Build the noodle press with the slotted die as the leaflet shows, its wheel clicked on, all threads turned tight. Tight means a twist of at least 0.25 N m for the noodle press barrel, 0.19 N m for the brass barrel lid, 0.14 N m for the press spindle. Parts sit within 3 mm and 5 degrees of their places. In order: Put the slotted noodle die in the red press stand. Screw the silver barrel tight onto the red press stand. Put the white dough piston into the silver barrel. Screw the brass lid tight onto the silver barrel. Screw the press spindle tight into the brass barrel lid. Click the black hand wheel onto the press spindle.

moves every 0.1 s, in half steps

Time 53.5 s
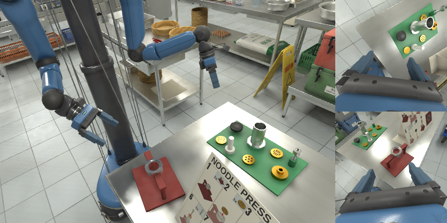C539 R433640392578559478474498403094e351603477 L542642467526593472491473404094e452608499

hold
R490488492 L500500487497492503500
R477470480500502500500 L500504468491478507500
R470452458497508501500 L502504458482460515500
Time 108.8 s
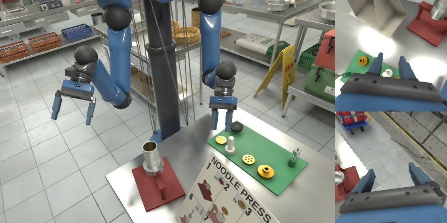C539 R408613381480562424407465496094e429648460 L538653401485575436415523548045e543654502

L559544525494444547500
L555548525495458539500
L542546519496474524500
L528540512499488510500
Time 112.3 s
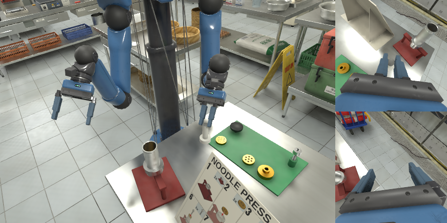C539 R408613381480562424407465496094e429648460 L517636392469570435410500544021e540650491

L419438466499520502500
L418438467499520502500
L417440469500522500500
L416442467500522500500
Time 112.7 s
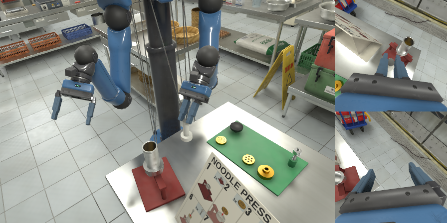C539 R408613381480562424407465496094e429648460 L499623385459570442419500558021e534641475

L414444466497520501500
L414448466498518499500
L412454466500518500500
L413462464499514502500
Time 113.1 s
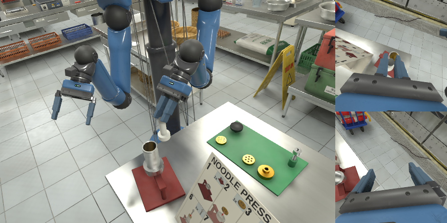C539 R408613381480562424407465496094e429648460 L479612377451570448428500569021e525629462

L424484468499508502500
L443504476500504500500
L469516487
L491520495
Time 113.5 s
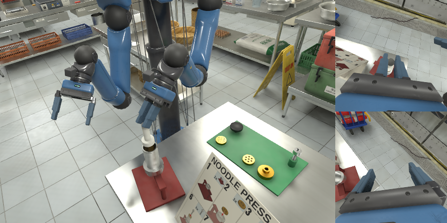C539 R408613381480562424407465496094e429648460 L468613372449570450430500571021e518624459

hold
L502504501
hold
hold
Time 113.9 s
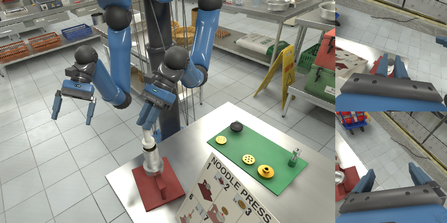C539 R408613381480562424407465496094e429648460 L468615372449570449429500571021e519625460

L501506503500502500500
L501512503
L502514501
L502516501
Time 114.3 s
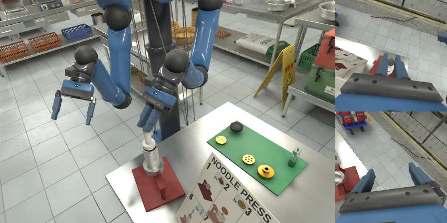C539 R408613381480562424407465496094e429648460 L468617372449570450430500572021e519626461

L502522501
L500528500
L500536500
L499542502
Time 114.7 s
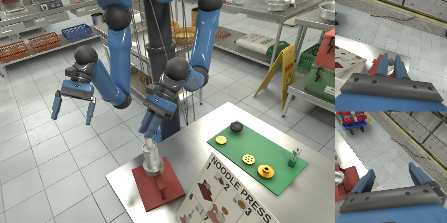C539 R408613381480562424407465496094e429648460 L468625372449570450430500572021e520629463

L499546502
L500544500
L500536500
L502528501
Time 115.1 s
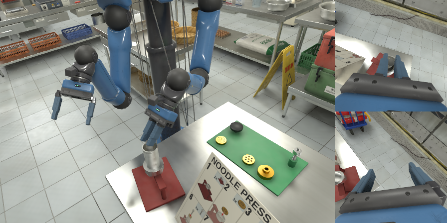C539 R408613381480562424407465496094e429648460 L468634372449570450430500572021e521632467

L502518501
L499512502500500500514
L499506502
hold
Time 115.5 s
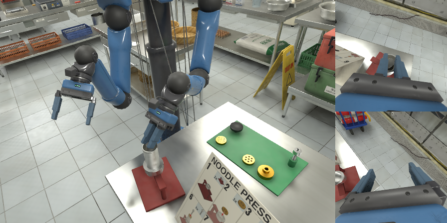C539 R408613381480562424407465496094e429648460 L468636372449570450430500572021e522634468

hold
hold
hold
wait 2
L523490508
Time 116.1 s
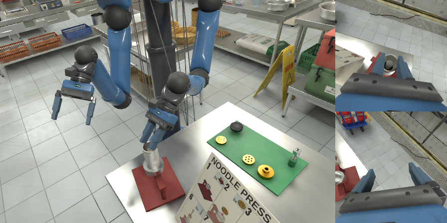C539 R408613381480562424407465496094e429648460 L469636372449570450430500572035e522634468

L548484514501498498500
L575498515504492495500
L595516514508488490500
L604528513512482485500
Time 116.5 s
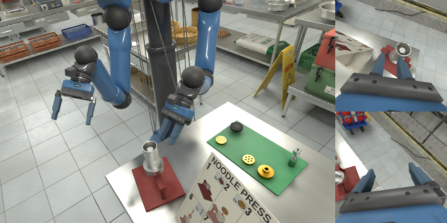C539 R408613381480562424407465496094e429648460 L487637375456574449425501566035e528637470

L604532511514478484513
L603536508517476482500
L601538507519474481527
L601540507520474484500
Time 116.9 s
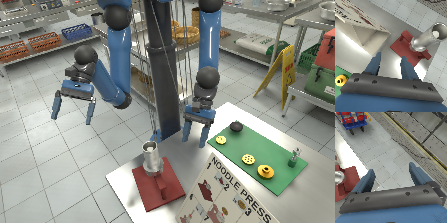C539 R408613381480562424407465496094e429648460 L510645377476585453414504552061e533639471

L601542507522476486522
L601542507524476487500
L599542507524474487500
L597544506523474489500
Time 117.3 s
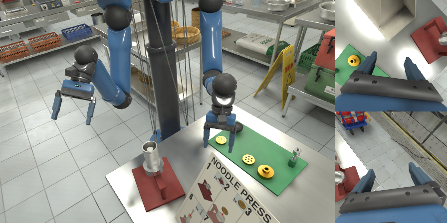C539 R408613381480562424407465496094e429648460 L532655379492594466406505535077e539638470

L597544506524476491500
L595544505525476494500
L594546505525476496500
L592546502523476500500
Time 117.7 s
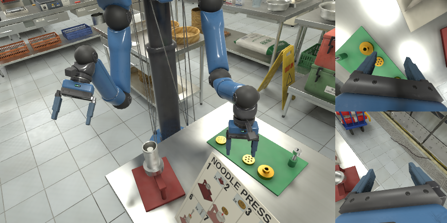C539 R408613381480562424407465496094e429648460 L554665380500599484402503518077e546634465

L590546502523476500500
L587548498519480500500
L582550495515486501500
L569546490510490501500
